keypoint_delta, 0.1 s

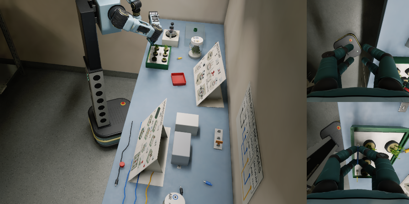R 22 1309 1979, -1 100 -10, 99 0 -11, 0, tips 19 -7 131, 19 8 131, -19 7 131, -19 -8 131. L -112 1296 2143, 0 100 0, 99 0 -12, 19, tips 19 18 131, 19 -17 131, -19 -17 131, -19 17 131. Base. Camera 1425, 2 71 70, 100 -2 0

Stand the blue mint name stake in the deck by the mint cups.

R500503500501500500501499500t500504498i500493497m500494497r500506497 L500500500504500500495500501t500500500i500500500m500500500r500500500 B500500500
